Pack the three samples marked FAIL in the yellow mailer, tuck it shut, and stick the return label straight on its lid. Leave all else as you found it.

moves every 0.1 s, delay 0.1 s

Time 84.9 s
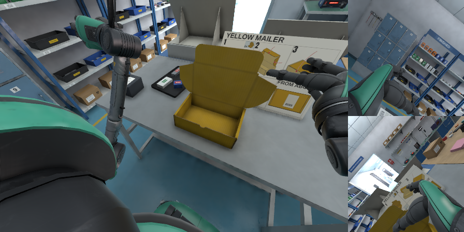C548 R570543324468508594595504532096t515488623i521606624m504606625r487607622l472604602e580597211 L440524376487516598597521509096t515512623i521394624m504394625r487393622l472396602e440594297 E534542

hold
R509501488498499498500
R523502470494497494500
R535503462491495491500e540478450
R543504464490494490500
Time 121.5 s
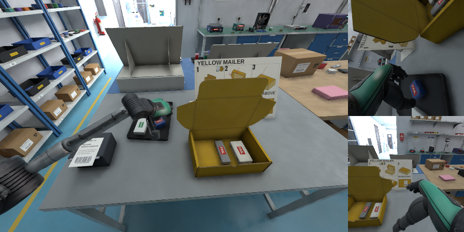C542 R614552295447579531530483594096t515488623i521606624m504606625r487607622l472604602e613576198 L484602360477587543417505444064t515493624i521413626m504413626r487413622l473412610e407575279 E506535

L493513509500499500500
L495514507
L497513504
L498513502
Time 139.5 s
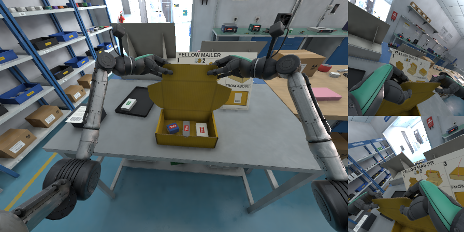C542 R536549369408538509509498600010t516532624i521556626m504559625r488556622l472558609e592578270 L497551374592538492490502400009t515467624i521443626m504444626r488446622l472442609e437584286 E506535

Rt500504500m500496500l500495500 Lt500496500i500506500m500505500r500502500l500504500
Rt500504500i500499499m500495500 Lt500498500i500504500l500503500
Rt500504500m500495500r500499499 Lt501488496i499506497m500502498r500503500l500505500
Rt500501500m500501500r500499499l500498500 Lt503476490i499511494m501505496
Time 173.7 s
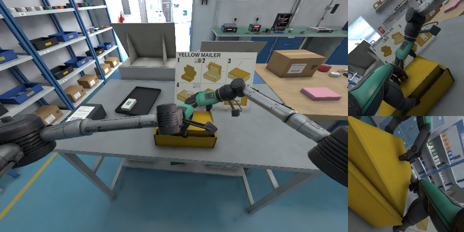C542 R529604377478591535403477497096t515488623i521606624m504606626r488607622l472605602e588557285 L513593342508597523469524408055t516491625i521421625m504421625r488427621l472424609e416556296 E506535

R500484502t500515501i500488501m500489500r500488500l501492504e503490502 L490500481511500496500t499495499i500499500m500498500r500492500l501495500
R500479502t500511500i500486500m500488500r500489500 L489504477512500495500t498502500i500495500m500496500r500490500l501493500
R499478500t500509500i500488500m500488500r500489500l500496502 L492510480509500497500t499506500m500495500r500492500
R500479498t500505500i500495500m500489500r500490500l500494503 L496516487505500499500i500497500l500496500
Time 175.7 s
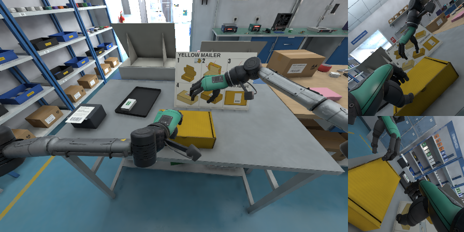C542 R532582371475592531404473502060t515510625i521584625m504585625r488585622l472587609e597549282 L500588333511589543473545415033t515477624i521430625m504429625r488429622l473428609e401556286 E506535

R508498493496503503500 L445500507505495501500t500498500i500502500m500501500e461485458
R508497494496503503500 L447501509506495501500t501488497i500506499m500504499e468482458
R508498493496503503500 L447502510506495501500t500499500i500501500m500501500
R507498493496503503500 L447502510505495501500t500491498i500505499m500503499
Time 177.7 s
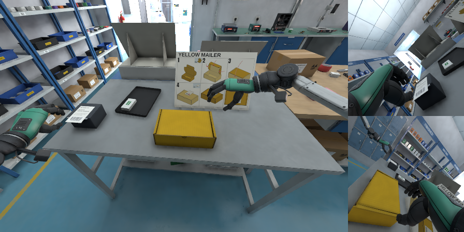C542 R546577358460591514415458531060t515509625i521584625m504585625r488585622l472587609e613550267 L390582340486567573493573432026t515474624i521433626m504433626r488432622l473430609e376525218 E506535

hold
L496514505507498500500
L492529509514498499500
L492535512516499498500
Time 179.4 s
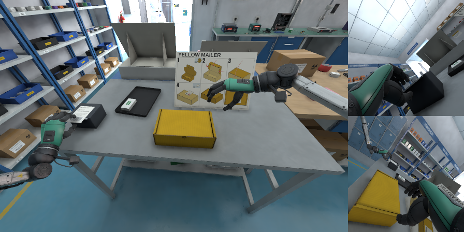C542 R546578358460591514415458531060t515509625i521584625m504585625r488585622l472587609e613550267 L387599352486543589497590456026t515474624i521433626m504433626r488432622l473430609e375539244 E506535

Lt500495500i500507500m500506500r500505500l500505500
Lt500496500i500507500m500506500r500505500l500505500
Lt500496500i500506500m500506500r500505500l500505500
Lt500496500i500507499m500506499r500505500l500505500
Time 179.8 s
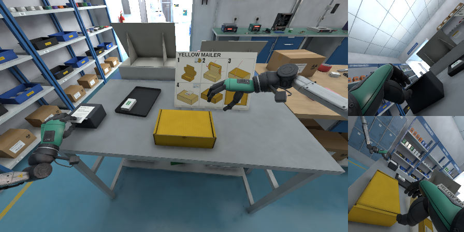C542 R546578358460591514415458531060t515509625i521584625m504585625r488585622l472587609e613550267 L387599352486543589497590456011t515467624i521442626m504441626r488439622l473437609e375539244 E506535

Lt500496500i500507499m500506499r500505500l500505500
Lt500496500i500502499m500505500r500505500l500505500
Lt500495500m500504500r500505500l500505500
Lt500495500m501500500r500504500l500505500
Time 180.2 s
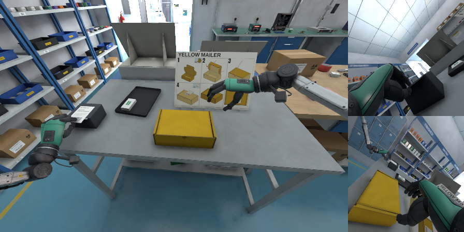C542 R546578358460591514415458531060t515509625i521584625m504585625r488585622l472587609e613550268 L387598352486543589497590456001t515463624i522446626m504447626r488446622l473443609e375539244 E506535

Lt500495500
Lt500495498i499503499m500503498r500505500l500505500
Lt501490496i499507498m500506498
Lt501484493i499510496m500508497
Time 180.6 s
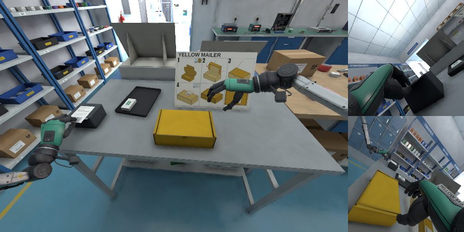C542 R546578358460591514415458531060t515509625i521584625m504585625r488585622l472587609e613550268 L387599352486543589497590456000t515461625i521445625m504447626r488450622l472449610e375539244 E506535

Lt502483493r500503499
L500497501499500500500
L500490503496500500500r501503498
L500482505494500500500r501504498
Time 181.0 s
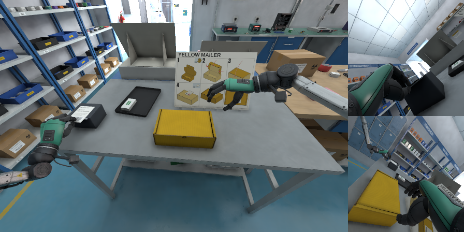C542 R546578358460591514415458531060t515509625i521584625m504585625r488585622l472587609e613550267 L387597353485544589496589455000t515460624i521447625m504448626r487451622l473451609e375539244 E506535

L501478506495500500500r501503498
L501476507497500500500
L501474508
L501470506501500500500t501487495r500499501
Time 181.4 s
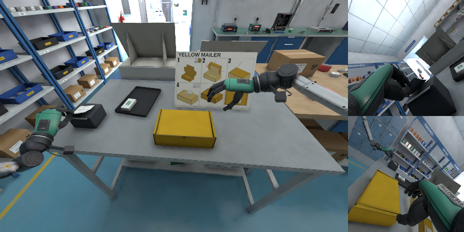C542 R546578358460591514415458531060t515509625i521584625m504585625r488585622l472587609e613550267 L388588355485549586496586450000t515458623i521447625m504449625r488455620l473451609e374536238 E506535

L500466502504500500500
L508467499506500500500
L525472500506501499500
L540481504504501499500
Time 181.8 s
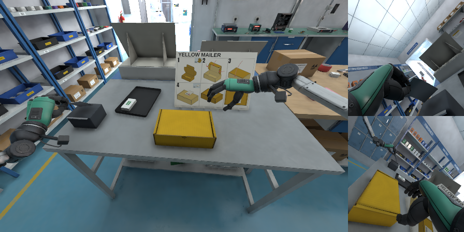C542 R546578358460591514415458531060t515509625i521584625m504585625r488585622l472587609e613550268 L390575356485544588497589455000t515458623i521447625m504449625r488453621l473451609e374533233 E506535

L550491507503500500500
L555498508
L556500508501500500500
L556500507501501500500
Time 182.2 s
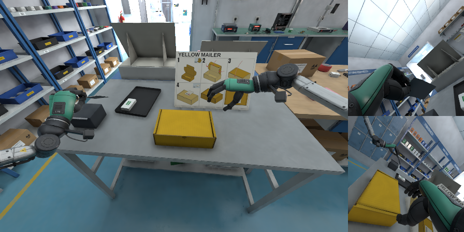C542 R546578358460591514415458531060t515509625i521584625m504585625r488585622l472587609e613550267 L412571359486541590497591458000t515458623i521447625m504449625r488453621l473451609e374536241 E506535

L556500505502501500500e510511540
L556500503e514511542
L557500501
L556503498500500500500
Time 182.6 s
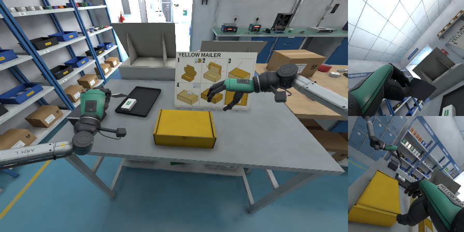C542 R546578358460591514415458531060t515509625i521584625m504585625r488585622l472587609e613550267 L436571362486539591497592460000t515458623i521447625m504449625r488453621l473451609e378541258 E506535

L556501496501500500500
L556502493
L555502491501500500500e533515538
L555502490e536514536
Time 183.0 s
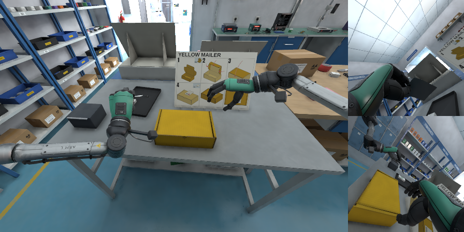C542 R546578358460591514415458531060t515509625i521584625m504585625r488585622l472587609e613550267 L461572360486539591497592461000t515458623i521447625m504449625r488453621l473451609e389548275 E506535

L555502488e539516533
L555504486e542518529
L554504485501501500500e545518526
L554503485e548517522
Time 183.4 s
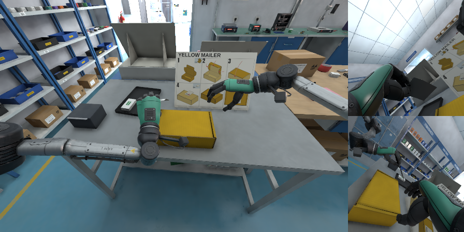C542 R546578358460591514415458531060t515509625i521584625m504585625r488585622l472587609e613550267 L484574355486538592497592461000t515458623i521447625m504449625r488453621l473451609e405556289 E506535

L554504484
L554503484e550526507
L554504484e549536497
L541502488e538531493
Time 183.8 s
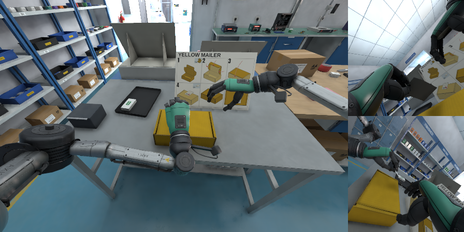C542 R546578358460591514415458531060t515509625i521584625m504585625r488585622l472587609e613550267 L508576348486537592497592462000t515458623i521447625m504449625r488453621l473451609e426565296 E506535

L520501494e518515495
Lt500488495
hold
hold
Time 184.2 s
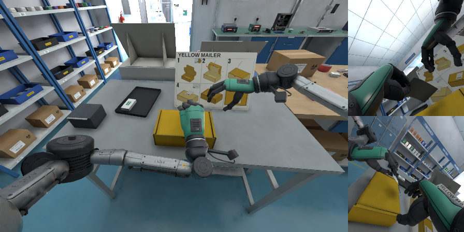C542 R546578358460591514415458531060t515509625i521584625m504585625r488585622l472587609e613550267 L516576346486537592497592462000t515458623i521447625m504449625r488453621l473451609e436573295 E506535

L500500499501500500500
R498500501 L500501499501500501500
R488501505 L500509497501501507500
R477503509 L500516495501503513500
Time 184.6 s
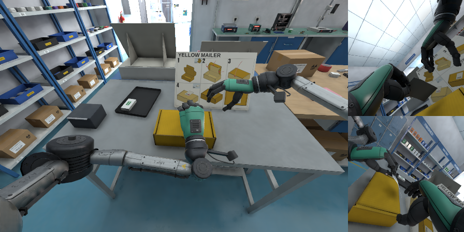C542 R545578358460591514415458531060t515509625i521584625m504585625r488585622l472587609e612550268 L516577346486536592495593463000t515459623i521447625m504449625r488453621l473451609e436573295 E506535

R470504509 L500517495501502511500
R468504508e487500514 L500514496501501506500
R469504506e487499513 L501512496t500488496m501506497
R470503505e487500512 L500510496
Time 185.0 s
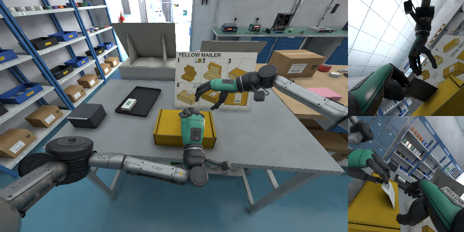C542 R533580362460591514415458531060t515509625i521584625m504585625r488585622l472587609e607551273 L516583343484533593481592465000t515459623i521447625m504449625r488453621l473451609e435573294 E506535

R473503504e488501510 L500507497499500500500
R475504503e489502508 L500506498498500500500
R477503502e490501508 L500503498498500500500
R478503501 L500503498498500500500
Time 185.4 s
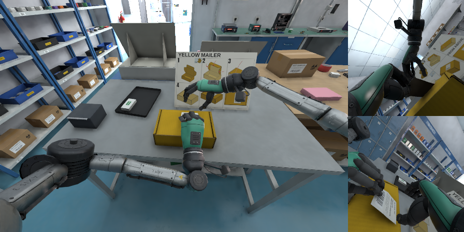C542 R521582363460591514415458531060t515509625i521584625m504585625r488585622l472587609e601551278 L516587342484534593481591463000t515458624i521447625m505449626r488453621l473451609e435575293 E506535

R480504501 L499505497498500500500
R482506501 L499506497497500500500
R487509501 L500508496496500501500
R493511501 L500509496496500501500
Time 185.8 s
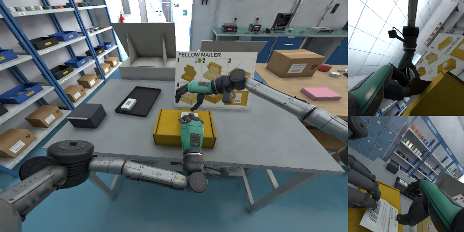C542 R513584364460591514415458531060t515509625i521584625m504585625r488585622l472587609e597552281 L516589341484538591481589460000t515458624i521447625m505449626r488453621l473451609e435576292 E506535

R497511500 L500507497
R498510499 L500504499499500500500
R499509500 L500501499499500500500
R500509500 Lm500507496e501497502
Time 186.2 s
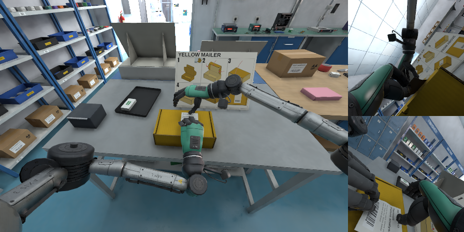C542 R511588364460591514415458531060t515509625i521584625m504585625r488585622l472587609e595554281 L516592340483541590480588457000t515458624i521447625m505449626r488453621l473451609e435577291 E506535

R501509500 L500500500
R500509499
R500507499 L500500500
hold
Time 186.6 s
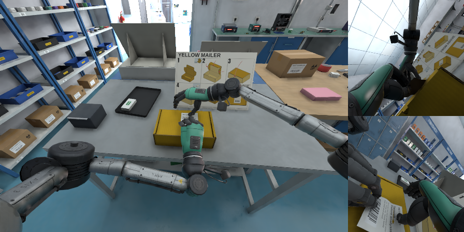C542 R511591365460591514415458531058t515511624i521584625m504585625r488585622l472587609e595556282 L516592340483541590480588456000t515459624i521447625m504449625r488453621l473451609e435576292 E506535

Rt500497500
hold
Rt500496500 Lt500491497i500506498m500505497
R499506500 Lt500497499i500502499m500502499
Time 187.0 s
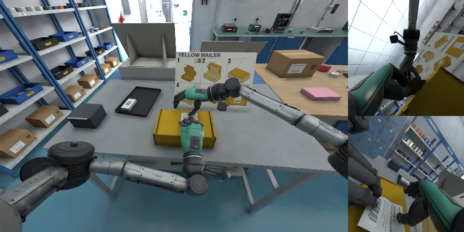C542 R512591364461591514415458531057t515512624i521584625m504585625r488585622l472587609e595556282 L516592340483541590480588456000t515459624i521447625m504449625r488453621l473451609e435576292 E506535

Rt500495500 Lt500501500i500499500m500499500r500499500l500499500
Lt500501500m500499500r500498500l500498500
Rt500494500 Lt500502500i500498500m500498500r500497500l500497500
Lt500503500i500497500m500497500r500497500l500497500
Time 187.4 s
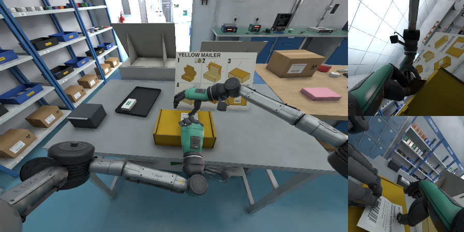C542 R512591365461591514415458531058t515511624i521584625m504585625r488585622l472587609e595556282 L516592340484541590480588456000t515460624i521446625m504448625r488452621l473449609e435576292 E506535

Rt500494500 Lt500507500i500494500m500493500r500493500l500495500
Rt500493500 Lt499513500i500490500m500488500r500487501l499488500
Lt499514500i500493500r500489500l500490500
Lt498511500i500496501r499490500l500493500
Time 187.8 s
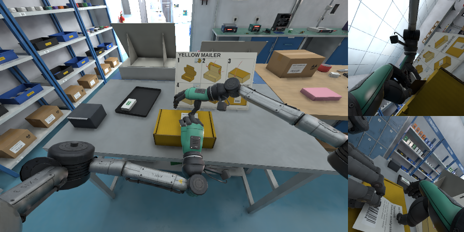C542 R511591365461591514415458531058t515511624i521584625m504585625r488585622l472587609e595556282 L516592340484541590480588456016t517469624i521438625m504438625r488442622l472440609e435576292 E506535

Rt499493501 Lt498507500l500494500
Rt499492501 Lt497504500i500499500
hold
R499508499 L499500497t496501500
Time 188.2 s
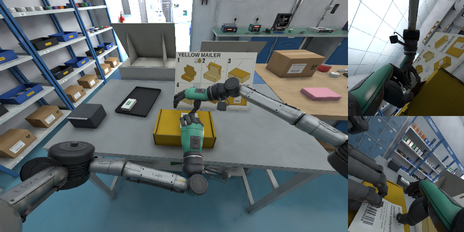C542 R511591365461591514415458531058t515511625i521584625m504585625r488585622l472587609e595556282 L516592340484541590480588456027t517477624i521435625m504435625r487435621l472433609e435576292 E506535

R499510500t499491499 L499500494t496500500e497506495
L499499490t496498500e496509492
R500510499 L499499487500501499500e496510492
Rt495491499 L499499486t497498500e497509493
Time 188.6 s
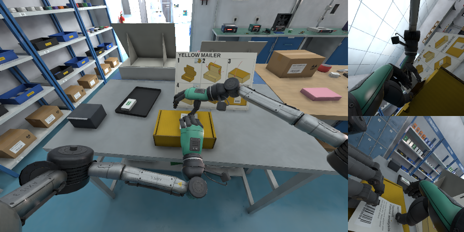C542 R511591365461591514415458531059t519511624i521584625m504585625r488585622l472587609e595556282 L516592338483541590481588457026t515476624i521435625m504435625r487435621l472432609e434578291 E506535

Rt493491500 L499499487t497498500e498509492
Rt492490500 L499499490t501497500e498508492
L499500491t502497500e497508492
Rt492490499 L496500491499500499500e495508492
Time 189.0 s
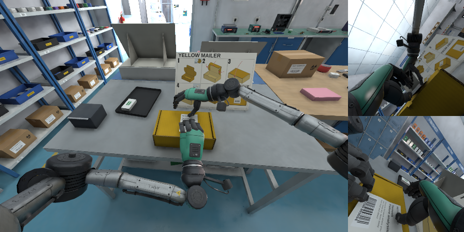C542 R511591365461591514415458531058t518511625i521584625m504585625r488585622l472587609e595556282 L515591333485541590481588457024t513473624i521435625m504435625r487435621l472432609e433582288 E506535

Rt491489499 L494500492499501498500e491507491
L493501493500501498500t501500500e490506491
Rt490489499 L493501493500501498500e491506491
Rt490489499 L493501493500501498500e490506491
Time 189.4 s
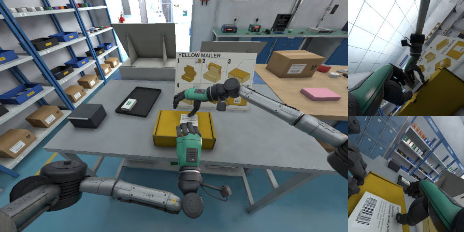C542 R511591364461591514415458531059t517511624i521584625m504585625r488585622l472587609e595556282 L513591329487542590483588456022t515472624i521435625m504435625r487435621l472432609e430585284 E506535

L493500494500501498500e490506490
Rt490488499 L492500495e490505490
L492501496500501499500e490504491
L491501498500501498500
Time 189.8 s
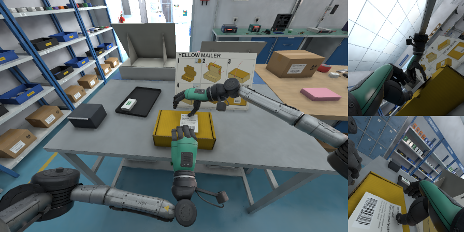C542 R511591364461591514415458532059t516510625i521584625m504585625r488585622l472587609e595556282 L510591325489542590484589457022t515472624i521435625m504435625r487435621l472432609e426587280 E506535

Rt490488498 L490501501
Rt490488498 L489500503500501499500
Rt489488498 L489501503499501499500
L489501503499501499500
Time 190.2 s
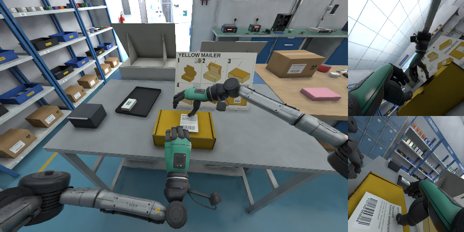C542 R511591364461591514415458532059t516510624i521584625m504585625r488585622l472587609e595556282 L505591325491542590485589457022t515472624i521435625m504435625r487435621l472432609e421587278 E506535

L490500503500501498500
L489500503
Rt489489498 L489501503500500499500
Rt489490498 L489501503499501499500
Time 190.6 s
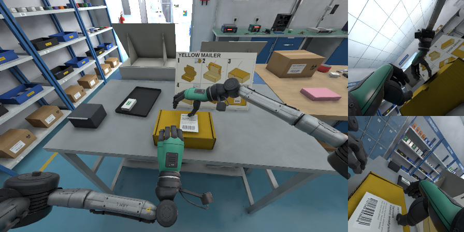C542 R511591364461591514415458532059t516510624i521584625m504585625r488585622l472587609e595556282 L500591325493542590487589457022t515472624i521435625m504435625r487435621l472432609e415585276 E506535

L489501503499501499500
Rt490491499 L489501503500500499500
Rt491492499 L489501503500500498500
L489501503
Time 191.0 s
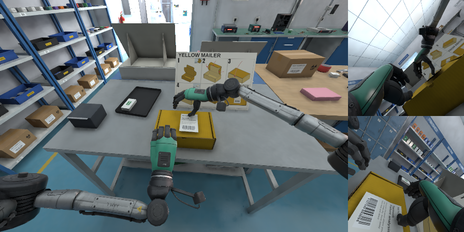C542 R511591364461591514415458532059t515510624i521584625m504585625r488585622l472587609e595556282 L496591326495543590488589457022t515472624i521435625m504435625r487435621l472432609e410583275 E506535

L490501503500501499500e489492499
Rt491493499
Rt492493499 L498501502
hold
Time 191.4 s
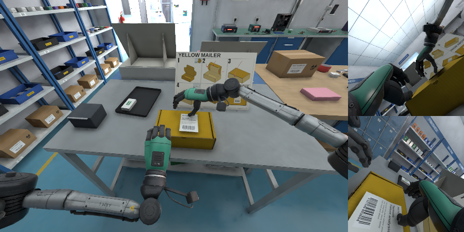C542 R511591364461591514415458532059t515510623i521584625m504585625r488585622l472587609e595556282 L492591326497543590489590457022t515472624i521435625m504435625r487435621l472432609e406580274 E506535

Rt492494499
Rt492494499
Rt492495499
Rt493496499 L501501503
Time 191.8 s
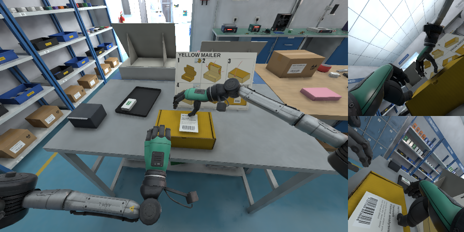C542 R511591364461591514415458532058t515511623i521584625m504585625r488585622l472587609e595556282 L492591326496543590489590457022t515472624i521435625m504435625r487435621l472432609e406580274 E506535

Rt493497499 L501502504
hold
Rt494497500
hold
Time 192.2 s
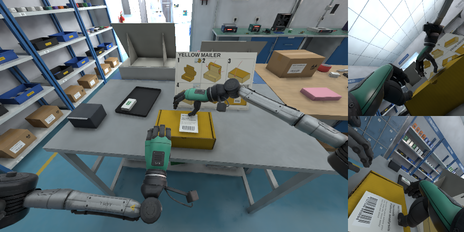C542 R511592364461591514415458531057t514512622i521584625m504585625r488585622l472587609e595556282 L492592327496543590489590457022t515472624i521435625m504435625r487435621l472432609e406580274 E506535

Rt496497501
R500506499 L499500501t500505500i500495500m500494500r500494500l500495500
R498504492t497497501 L497500501499500500500t500511500i500489500m500489500r500488500l500489500
R497503484t498495501e512499492 L492499502498500499500t500515500i500485500m500485500r500484500l500486500
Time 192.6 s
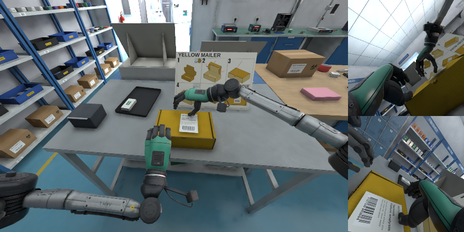C542 R511592363461591514415458531055t512514622i521584625m504585625r488585622l472587609e595556281 L492591326496543590489590457028t515475624i521432625m504431625r487431621l472429609e406580274 E506535

R497503477500500501500e516498489 L483498502498501498500t500517500i500483500m500483500r500485500l500483499
R497503472t505494501e518499486 L476496502497501498500t500514500i500486500m500487500r500487500l501489500
R497504470t506493501e517500486 L473495502497501498500i500492500m500492500
R497504471t507493502e516499486 L472495503497501498500l500498500
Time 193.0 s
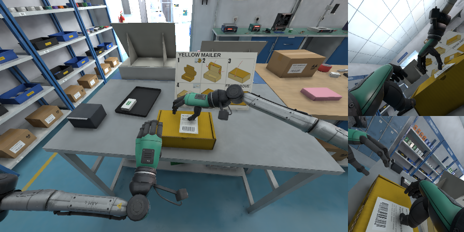C542 R510592354461591515415458531056t509514622i521584625m504585625r488585622l472587609e601555277 L484591327499547588491588454066t515493625i521412625m504413626r487412621l473410609e399575271 E506535

R497505472t507493502e514498487 L473496503496502498500l499498499
R493504477t507493501 L473495503496502498500
R485505486t507493501 L473493503496501498500
R482505499t507492501 L475490507497501498500l500501500
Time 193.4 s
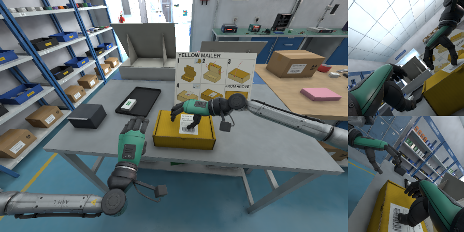C542 R508592344461591515415458531057t513512624i521584625m504585625r488585622l472587609e607553273 L472589328502551586492586449070t515496624i521411625m504411626r487410621l472409608e388565264 E506535

R487505512 L477488514497501498500l501502501
R494506523 L479488521
R498507530t499501500 L481487524498500499500l500500501
R501506532t496501500 L482487526498501499500l500498500
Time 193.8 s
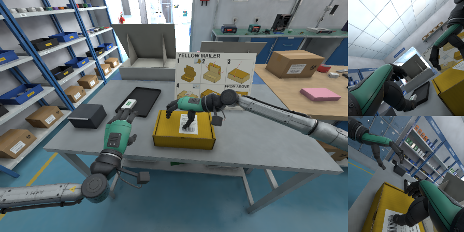C542 R504591351461591514415459531064t524506624i521584625m504585625r488585622l472587609e602554278 L463584335505554584494584446070t515496624i521411625m504411626r487410621l473410609e381554259 E506535

R502505532t494500500e481506512 L482487526498501499500
R506505529t493499500e484504510 L483487523498500499500
R513505524t491498500 L487489518498500499500
R521504516t490496500 L491493513l500501500
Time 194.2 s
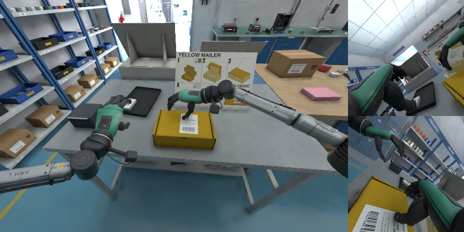C542 R506591362460591513415458532058t522512624i521584625m504585625r488585622l472587609e595555282 L456578344506557582495582443070t515496624i521411625m504411626r487410621l473408608e378546255 E506535

R528504507t490495500 L496497506
R528504495t493493500 Ll500501501
R519505481t495492500 Ll500501501
R509505472t497490500
